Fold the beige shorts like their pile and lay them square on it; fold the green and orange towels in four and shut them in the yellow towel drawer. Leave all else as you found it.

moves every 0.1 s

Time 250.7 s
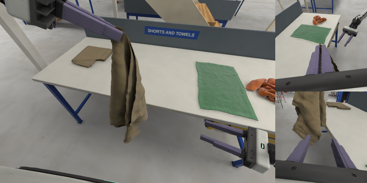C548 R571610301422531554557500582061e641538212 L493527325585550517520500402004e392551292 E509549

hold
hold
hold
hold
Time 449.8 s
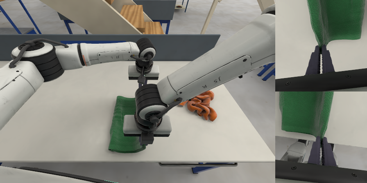C548 R512615288499600500600501500006e569499290 L511615355499599517400499499006e441540315 E509549

R529525500500500499500e510508503 L529525500
R527524500 L527524500502500500500
R525523499 L525522500
R523520499e516515503 L523520500502501499500
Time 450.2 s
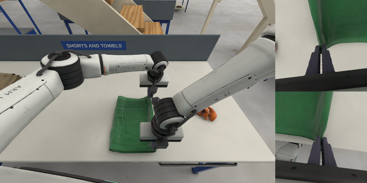C548 R523626288499600500600501500006e574503291 L523626356499598518400499499006e454546314 E509549

R521518500e522521503 L521519500
R520517500e524523502 L519518500
R519516500e524523501 L518516500501500500500
R517515500e524523500 L517514500
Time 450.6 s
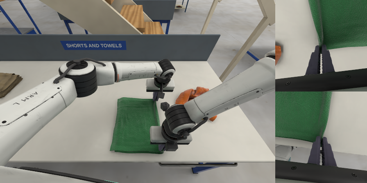C548 R532633288500600500600500500006e585512292 L531633356499598519400499499006e464551311 E509549

R515513500e521522498 L515513500
R509508500e513513498 L509508500501500499500
R503503500e505505499
hold
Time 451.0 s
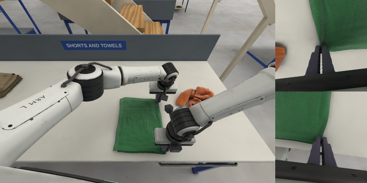C548 R535635288500600500600500500006e591518291 L534635355500598520400500499006e469552309 E509549

hold
R500500500500500499518 L500501500500500500518
hold
hold
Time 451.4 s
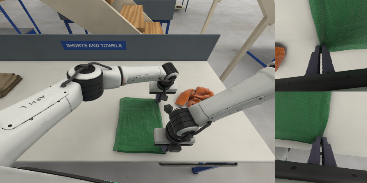C548 R535635288500600500600500500016e591518292 L534635355500598520400500499006e469552309 E509549

hold
hold
hold
R500500500
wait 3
R501500500 L501500501
